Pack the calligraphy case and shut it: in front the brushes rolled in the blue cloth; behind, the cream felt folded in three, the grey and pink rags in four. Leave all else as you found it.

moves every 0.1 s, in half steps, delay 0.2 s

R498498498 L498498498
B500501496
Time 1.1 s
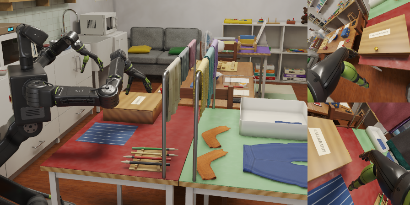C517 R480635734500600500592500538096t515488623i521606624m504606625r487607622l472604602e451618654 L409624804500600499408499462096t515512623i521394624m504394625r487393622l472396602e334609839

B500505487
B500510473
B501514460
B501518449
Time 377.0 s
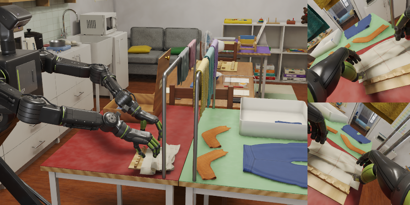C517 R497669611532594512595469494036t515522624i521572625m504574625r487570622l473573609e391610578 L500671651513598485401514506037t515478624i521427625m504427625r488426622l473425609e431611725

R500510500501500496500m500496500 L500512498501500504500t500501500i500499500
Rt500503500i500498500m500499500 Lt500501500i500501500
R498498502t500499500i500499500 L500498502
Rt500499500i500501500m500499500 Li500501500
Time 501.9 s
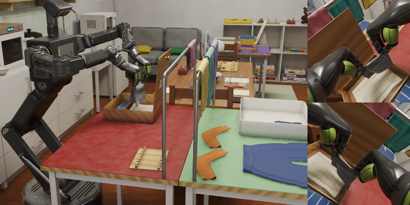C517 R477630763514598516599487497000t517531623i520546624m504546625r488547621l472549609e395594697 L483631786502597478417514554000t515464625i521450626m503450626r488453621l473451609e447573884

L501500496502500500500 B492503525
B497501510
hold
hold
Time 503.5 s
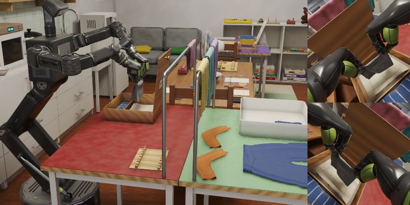C517 R478630776513598517599486506000t517531623i520546624m504546625r488547621l472549609e402594704 L482631799504598478413514547000t515464625i521450626m503450626r488453621l473451609e438574894

R523514496498500489500 L523514496498500489500
R527516494498500488500 L527516496496500487500
R530518493496500485500 L529516497496500485500
R529518495496500485500 L531516495498500486500
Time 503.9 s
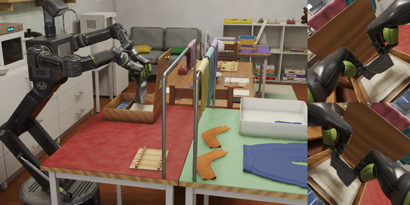C517 R485633774522596516597477506000t517531623i520546624m504546625r488547621l472549609e402597704 L489635798513596476415523547000t515464625i521450626m503450626r488453621l473451609e439577893

R529518495498500486500 L531518495496500485500
R529516495498500486500 L531518495496500485500
R529518495496502485500 L531518497496500485500
R525516494496502487500 L525514496498500488500
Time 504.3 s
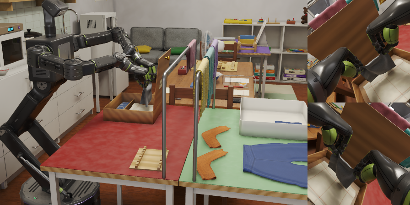C517 R492638773532594513594467506000t517531623i520546624m504546625r488547621l472549609e403601706 L496639796523594474418533546000t515464625i521450626m503450626r488453621l473451609e441583891

R521512495498500489500 L521512497498500489500
R515508496499500492500 L516508499497500491500
R509506497 L510504500499500494500
R502500498498500498500
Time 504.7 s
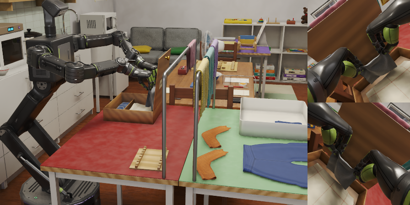C517 R497641773538592512592461506000t517531623i520546624m504546625r488547621l472549609e404605707 L501642795529592473420538546000t515464625i521450626m503450626r488453621l473451609e442589890

hold
L498498502
hold
R498498500
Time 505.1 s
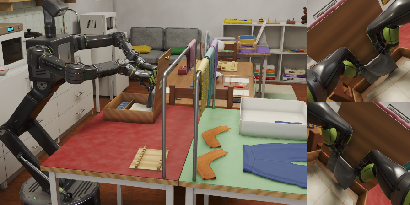C517 R497641772538592511592461507000t517531623i520546624m504546625r488547621l472549609e404605708 L501642795530592473421539546000t515464625i521450626m503450626r488453621l473451609e442589890

hold
hold
hold
hold
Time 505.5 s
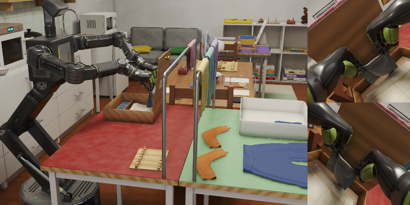C517 R497641772538592511592461507000t517531623i520546624m504546625r488547621l472549609e404605708 L502642795530592473420539546000t515464625i521450626m503450626r488453621l473451609e442589890

hold
R498504500 L498506502
R498514500 L500514502500500502500e501500496
R498522502502500502500 L499524504
R498528502 L497526504502500502500
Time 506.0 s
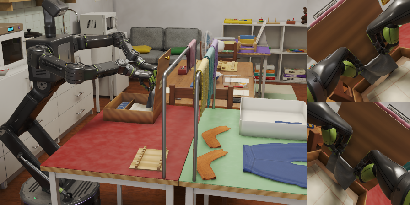C517 R497642772539592511592461507000t517531623i520546624m504546625r488547621l472549609e404606708 L501643796530592473420539546000t515464625i521450626m503450626r488453621l473451609e442590890

R496526501502500502500 L497526504502500502500
R494528501 L495528503501500504500
R490524500501500504500 L489526502
R483520503 L483520505501500504500
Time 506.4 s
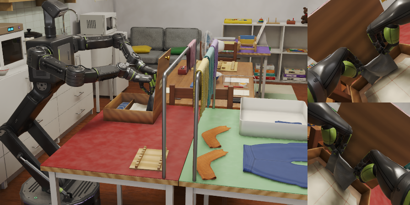C517 R497649773537592512592462506000t517531623i520546624m504546625r488547621l472549609e404610709 L501650796527593473419537546000t515464625i521450626m503450626r488453621l473451609e442593889

R473516506501500504500 L474516508501500504500
R465514506501500506500 L466514509501500506500
R460512508501500508500 L462514510501500508500
R458514509502500511500 L460514510503500509500
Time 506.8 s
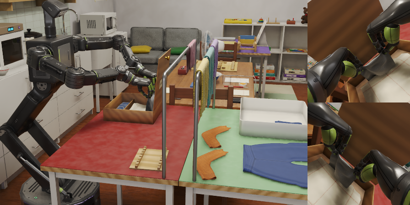C517 R492653774533593513594466506000t517531623i520546624m504546625r488547621l472549609e402612708 L496655797524594474418534547000t515464625i521450626m503450626r488453621l473451609e441595891

R458518509502500511500 L458516509502500511500e496496510
R456520507502500511500 L456522511502500511500e496496510
R456528509502500511500 L458532511502500511500
R456540509502500511500 L458542511504500511500
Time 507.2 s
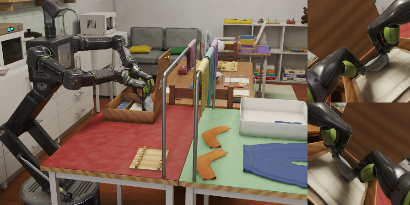C517 R484657776527595515596472505000t517531623i520546624m504546625r488547621l472549609e400612706 L488658799518595475416528547000t515464625i521450626m503450626r488453621l473451609e440595894

R462538508503500509500 L462538510503500509500
R466534507501498508500 L466534507503500509500
R471530505501498508500 L473530506503500507500
R475526504501500506500 L477526506501500504500
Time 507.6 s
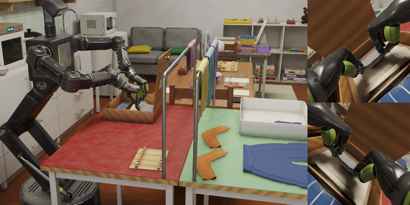C517 R475666778520597516598479505000t517531624i520546624m504546625r488547621l472549609e398616705 L479667801510597477414520547000t515464625i521450626m503450626r488453621l473451609e440599895

R481520505501500504500 L481520505501500504500
R487514504501500504500 L487514504501500504500
R492508501 L491508503
R494504499 L495504503500500502500
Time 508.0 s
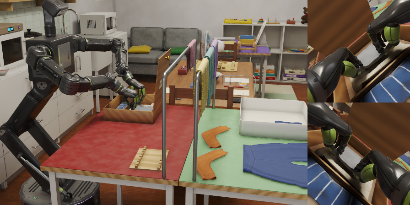C517 R471670779516597517598483505000t517531624i520546624m504546625r488547621l472549609e397618705 L475672802507597478414517547000t515464625i521450626m503450626r488453621l473451609e439602895

L496502501
R496500499
hold
R498498500
